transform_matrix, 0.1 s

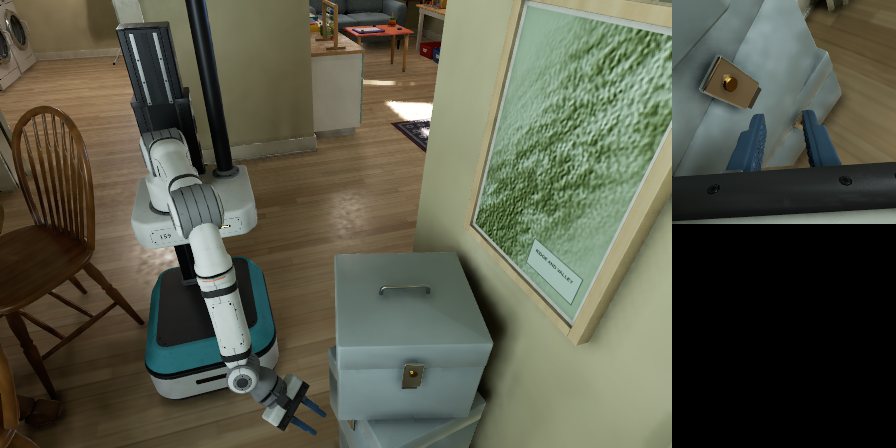R 678 260 439, 32 64 -70, 63 -70 -35, 33. Camera 1188 163 1385, -78 23 -58, 28 96 0
matrix: 0.712 0.626 0.316 0.678 0.329 -0.696 0.638 0.260 0.620 -0.350 -0.702 0.439; gripper: 0.033

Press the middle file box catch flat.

matrix: 0.729 0.588 0.350 0.672 0.346 -0.758 0.552 0.220 0.590 -0.282 -0.757 0.463; gripper: 0.068
